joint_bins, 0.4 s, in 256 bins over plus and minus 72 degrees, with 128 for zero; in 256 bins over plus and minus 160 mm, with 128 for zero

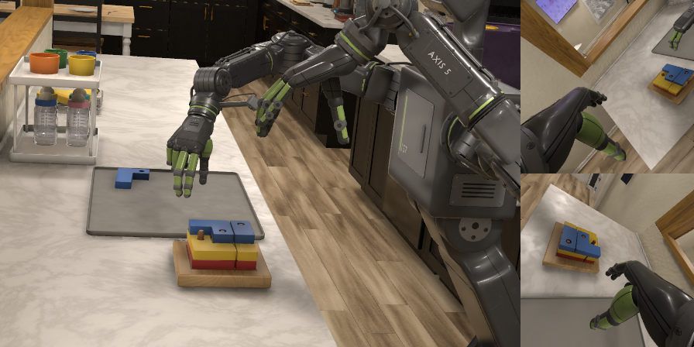R joints 101 45 -106 97 108 -45 -17, 514 -115 1034, 1 1 -100, 46 89 1, 89, tips 15 -5 124, 24 99 125, 6 99 125, -10 40 66, -22 39 60. L joints 117 77 -73 108 100 -93 18, 402 347 1265, 0 -1 -100, -96 29 0, 96, tips 15 12 123, 21 -106 124, 4 -106 125, -13 -107 122, -28 -104 102. Torso joints 469. Base. Camera 687 1575 1555, -17 -95 -28, -98 15 9

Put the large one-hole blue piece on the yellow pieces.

134 146 120 123 123 130 139 236 128 128 128 128 128 128 128 128 128 128 128 128 128 128 128 128 127 128 127 128 127 128 255 128 128 128 128 128 128 128 128 128 128 128 128 128 128 128 126 128 128 128
